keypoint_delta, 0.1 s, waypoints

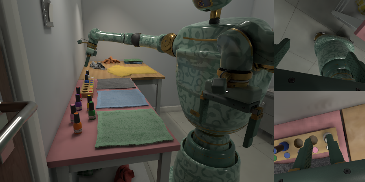R -350 207 1172, -33 94 -8, -22 0 98, 28. L 222 223 372, 1 100 0, -53 0 85, 110. Base. Camera 1132, 1 32 95, 100 -2 0

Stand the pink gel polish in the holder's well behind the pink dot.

R509496454502500496500500504 L501500500498500499498501499 B500500500
